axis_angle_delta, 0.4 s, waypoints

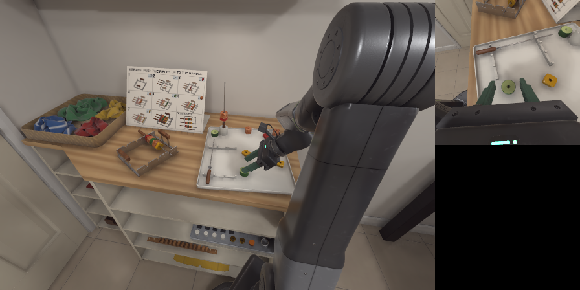R 348 286 180, -27 61 -74, 91 41 1, 53. Base. Head 40 39. Camera -104 55 673, 60 49 -63, 64 -77 0

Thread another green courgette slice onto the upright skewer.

position: -0.1 0.4 -3.6; rotation: -0.22 0.25 -0.94 0.1
base: 0.0 0.0 0.0
head: -0.1 0.0
